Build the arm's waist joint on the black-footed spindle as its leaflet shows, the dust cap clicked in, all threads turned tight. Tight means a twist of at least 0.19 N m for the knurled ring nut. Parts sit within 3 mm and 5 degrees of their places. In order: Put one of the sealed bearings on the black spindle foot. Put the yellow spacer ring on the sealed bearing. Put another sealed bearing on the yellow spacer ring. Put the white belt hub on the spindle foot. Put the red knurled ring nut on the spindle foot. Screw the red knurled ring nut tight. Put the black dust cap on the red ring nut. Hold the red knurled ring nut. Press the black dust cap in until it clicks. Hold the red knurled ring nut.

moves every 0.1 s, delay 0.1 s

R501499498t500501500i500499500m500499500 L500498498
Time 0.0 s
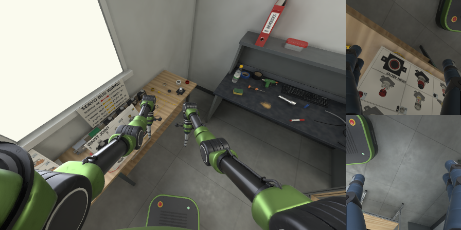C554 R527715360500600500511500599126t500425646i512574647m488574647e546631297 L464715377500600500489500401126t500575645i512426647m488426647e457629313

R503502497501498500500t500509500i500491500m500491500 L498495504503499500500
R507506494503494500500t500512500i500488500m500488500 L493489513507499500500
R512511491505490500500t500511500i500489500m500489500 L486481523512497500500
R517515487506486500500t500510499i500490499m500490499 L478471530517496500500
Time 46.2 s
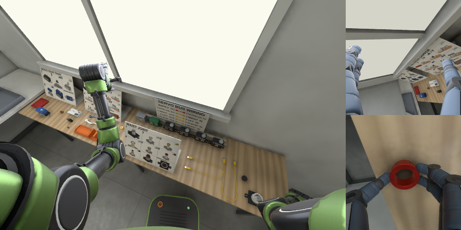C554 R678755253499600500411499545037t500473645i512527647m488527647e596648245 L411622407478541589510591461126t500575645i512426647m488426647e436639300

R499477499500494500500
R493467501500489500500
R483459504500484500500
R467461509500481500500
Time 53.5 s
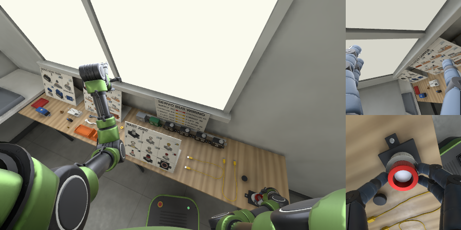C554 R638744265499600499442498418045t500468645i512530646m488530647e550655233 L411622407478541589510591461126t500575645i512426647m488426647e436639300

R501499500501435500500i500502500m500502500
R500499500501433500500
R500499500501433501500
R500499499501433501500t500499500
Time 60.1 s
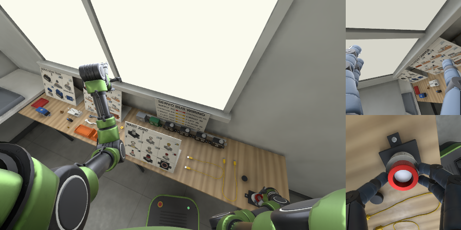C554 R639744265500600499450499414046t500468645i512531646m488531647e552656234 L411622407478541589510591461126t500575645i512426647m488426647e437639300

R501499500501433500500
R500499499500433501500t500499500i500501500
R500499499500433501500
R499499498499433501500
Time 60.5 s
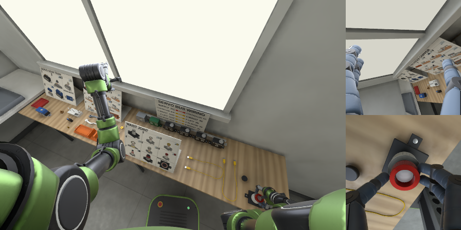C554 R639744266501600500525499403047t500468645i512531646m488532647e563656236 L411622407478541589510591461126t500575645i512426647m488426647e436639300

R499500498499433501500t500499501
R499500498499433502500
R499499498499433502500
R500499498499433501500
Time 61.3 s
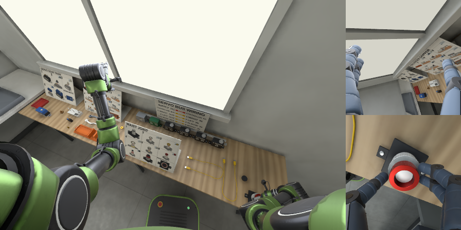C554 R638744265500600500596500528049t500467646i512532646m488532647e581653243 L411622407478541589510591461126t500575645i512426647m488426647e436639300

R500499499499433500500
R500499499499434500500
R500499499499434500500
R499500499499439500500
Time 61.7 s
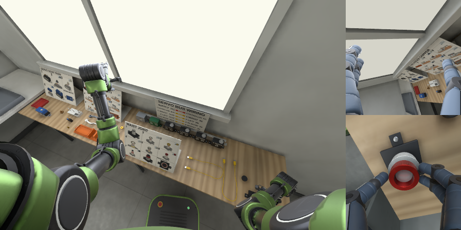C554 R638744265500600500547500588049t500467646i512532646m488532647e576654244 L411622407478541589510591461126t500575645i512426647m488426647e436639300

R499499499499448500500
R500499499500464500500
R500499499500481500500
R500500499
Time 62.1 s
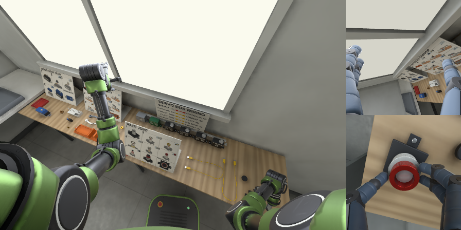C554 R639744265500600499485501599049t500467646i512533646m488532647e568655241 L411622407478541589510591461126t500575645i512426647m488426647e436639300

hold
hold
hold
Rt500506500i500495500m500495500
R500500499500502500500t500512500i500488500m500488500
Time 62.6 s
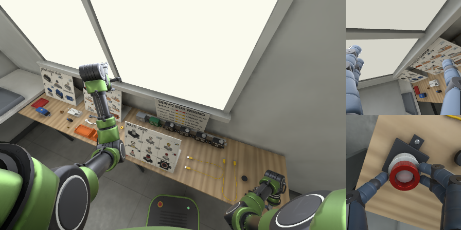C554 R639744265500600499479501598049t500467646i512533646m488532647e567655240 L411622407478541589510591461126t500575645i512426647m488426647e436639300

R500500499500503500500
R500500499500505500500t500503499i500498500m500498499
R500500499500515500500t500508496i500495498m500494497
R500500499500528500500t500514494i500491497m500490496
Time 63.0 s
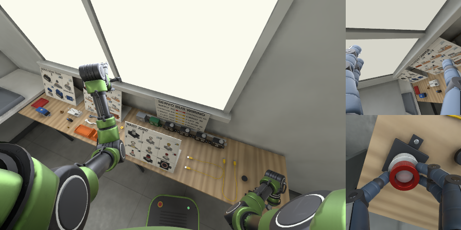C554 R639744265500600499482501598039t500472647i512528647m488528648e568655241 L411622407478541589510591461126t500575645i512426647m488426647e437639300

R499500499500544500500i500490497m500489497
R499499499500556500500t500515496i500489497m500487497
R499499500500563500500
R500499500500566500500
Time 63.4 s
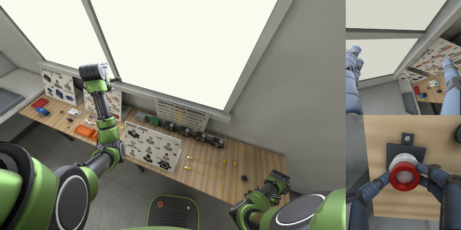C554 R638744265500600500526500597038t500473645i512527646m488528646e573654243 L411622407478541589510591461126t500575645i512426647m488426647e436639300

R500499500500566500500
R500499499500567500500
R500499499500567500500
R500499499501567500500
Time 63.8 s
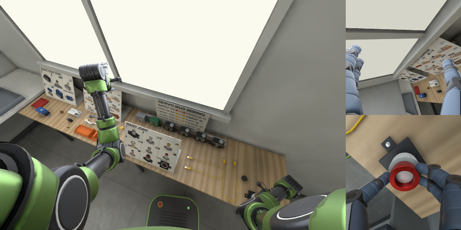C554 R638744265501600499587500550037t500473645i512527646m488528646e580653244 L411622407478541589510591461126t500575645i512426647m488426647e436639300

R500499499501567500500
R500499499501567500500
R500499499501567500500
R500499499501567500500
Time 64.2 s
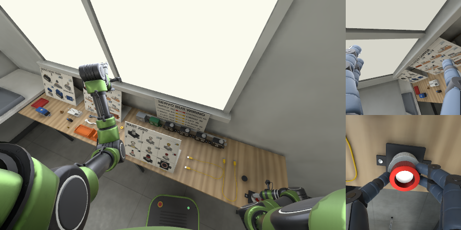C554 R638744265500600499596499473037t500473645i512527646m488528646e579654240 L411622407478541589510591461126t500575645i512426647m488426647e436639300

R500499499501567499500
R500499499500568499500
R500499498500568499500
R500499498500568499500
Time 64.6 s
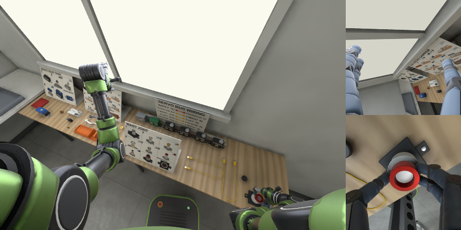C554 R638744265499600499548499412037t500473645i512527646m488528646e568655237 L411622407478541589510591461126t500575645i512426647m488426647e436639300

R500499498501567499500
R500499498500566498500
R499499498500563498500
R499499498499559498500
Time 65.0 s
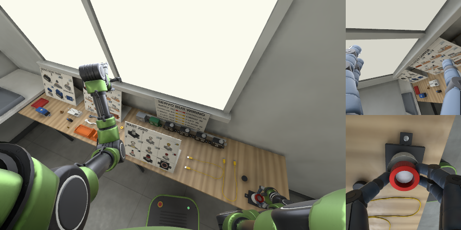C554 R639744265498600499471499404037t500473645i512527646m488527646e556656235 L411622407478541589510591461126t500575645i512426647m488426647e436639300

R499499498500553498500
R499499498500546498500
R499499499500534498500
R499499499500520498500
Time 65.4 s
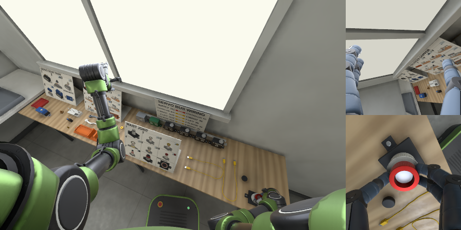C554 R639744265498600500418499442037t500472645i512527646m488527646e549655233 L411622407478541589510591461126t500575645i512426647m488426647e436639300

hold
hold
hold
hold
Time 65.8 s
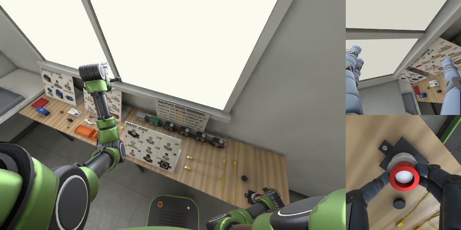C554 R639745265500600500409500458037t500473645i512527646m488527646e548655232 L411622407478541589510591461126t500575645i512426647m488426647e436639300

R500499499499497500500t500511497i500492498m500491498
R499499499499494500500t500504499i500497499m500497499
R499499499499484500500t500499500i500501500m500501500
R499499499500472500500t500498500i500502500m500502500
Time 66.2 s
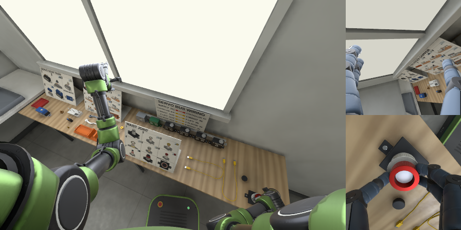C554 R639745265499600500410499456038t500472645i512527646m488528646e548655232 L411622407478541589510591461126t500575645i512426647m488426647e436639300

R499500499500459500500t500497500i500503500m500503500
R500499500500450500500t500498500i500504500m500504500
R500499500501444500500t500499500i500503500m500503500
R501499500501439500500
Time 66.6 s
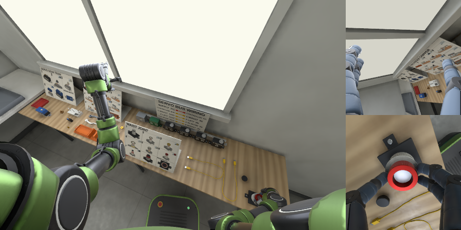C554 R638745265499600499436498423045t500468645i512530646m488530646e550655233 L411622407478541589510591461126t500575645i512426647m488426647e436639300

R501499500501435500500
R501499500501433500500t500499500
R500499499501433501500
R500499499500433501500
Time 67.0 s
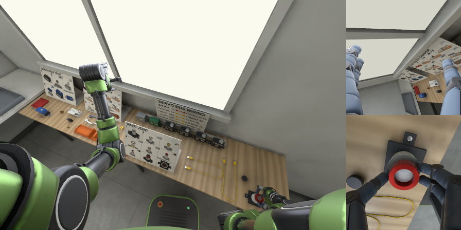C554 R638744266501600499505499400047t500468645i512531646m488532646e560656236 L411622407478541589510591461126t500575645i512426647m488426647e436639300

R500499498500433501500t500499500i500501500
R500499498499433501500
R499500498499433501500
R499500498499433501500
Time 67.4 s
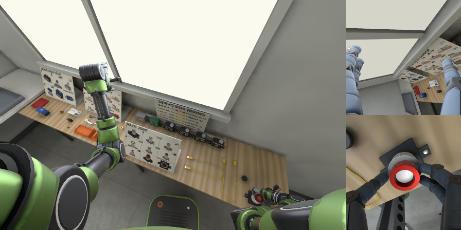C554 R638744266501600500575499434048t500467645i512532646m488532646e573655238 L411622407478541589510591461126t500575645i512426647m488426647e436639300

R500499498499433501500
R500499498499433501500
R500499498499433501500
R500499499499433501500
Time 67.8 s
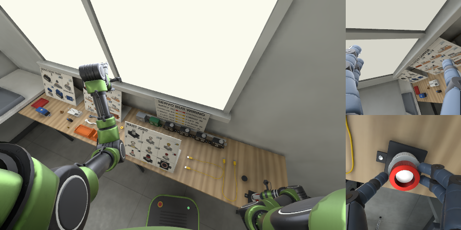C554 R638744265501600500600499508048t500467645i512532646m488532646e580653242 L411622407478541589510591461126t500575645i512426647m488426647e436639300

R500499499499433500500
R500499499499433500500
R499499498499433500500
R499499499500434500500
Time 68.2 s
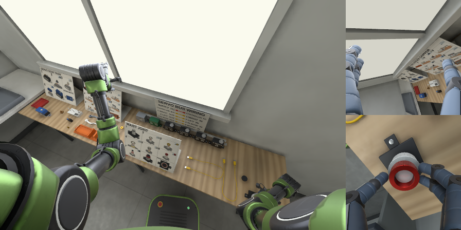C554 R638745265500600500564500577048t500467645i512532646m488532646e578653244 L411622407478541589510591461126t500575645i512426647m488426647e436639300

R499499499500439500500
R500499499500449500500
R500499499499464500500
R500500499
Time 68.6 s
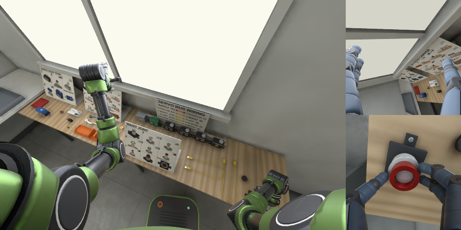C554 R639744265500600500496500600048t500467645i512532646m488532646e569655242 L411622407478541589510591461126t500575645i512426647m488426647e436639300

hold
hold
hold
hold
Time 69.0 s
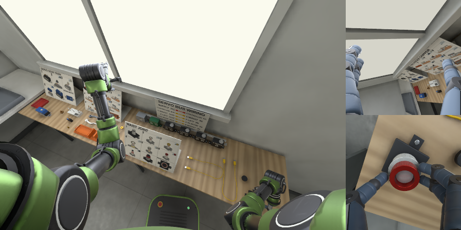C554 R639744265500600499479501598048t500467645i512532646m488532646e567655241 L411622407478541589510591461126t500575645i512426647m488426647e436639300

Rt500505500i500496500m500495500
R499499499500501500500t500512500i500489500m500489500
R500500499500502500500i500489500
R500500499500505500500t500501500i500499500m500499500
R500500499501515500500t500505498i500497499m500495498
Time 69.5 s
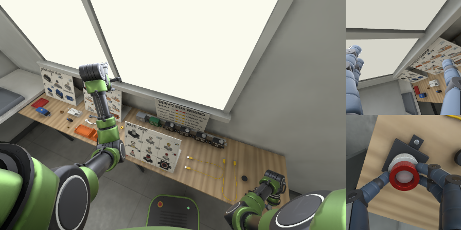C554 R639744265500600499481501598039t500472646i512527647m488528647e567655241 L411622407478541589510591461126t500575645i512426647m488426647e436639300

R499500499501528500500t500512495i500493497m500490496
R500500499500544500500t500513495i500491497
R500500499500556500500t500515495i500488497m500486496
R500499499500563500500t500514496m500486497
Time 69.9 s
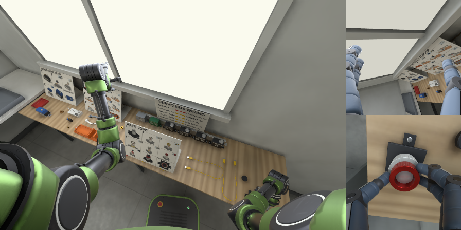C554 R638745265500600500517500599038t500473644i512527646m488528646e571655243 L411622407478541589510591461126t500575645i512426647m488426647e436639300

R499499499500566500500
R500499499500567500500
R500499499500567501500
R500499499500567501500
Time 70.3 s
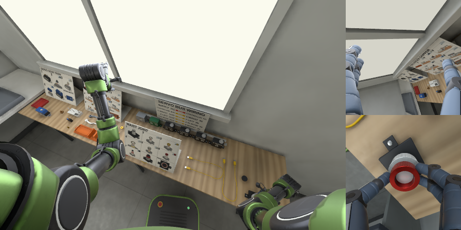C554 R638745265501600500581499558037t500473644i512527646m488528646e579653244 L411622407478541589510591461126t500575645i512426647m488426647e436639300

R500499499500567501500
R500499499500567500500
R500499499501567500500
R500499499501567500500
